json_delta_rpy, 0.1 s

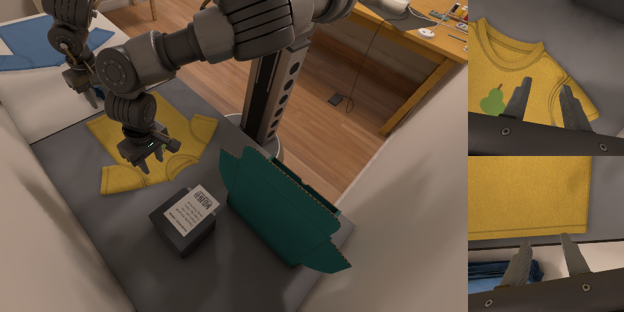R 639 -72 76, -1 0 -100, 97 23 -1, 40. L 626 224 71, -1 0 -100, 97 24 -1, 39. Base. Camera 718 593 625, -43 -38 -82, -77 64 10

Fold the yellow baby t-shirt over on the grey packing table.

{"right": {"position": {"x": 3.3, "y": -1.1, "z": -1.7}, "rotation": {"roll": -0.1, "pitch": 0.0, "yaw": -2.9}, "grip": 0.34}, "left": {"position": {"x": 0.5, "y": -0.5, "z": -0.9}, "rotation": {"roll": 0.0, "pitch": 0.1, "yaw": -2.9}, "grip": 0.33}}
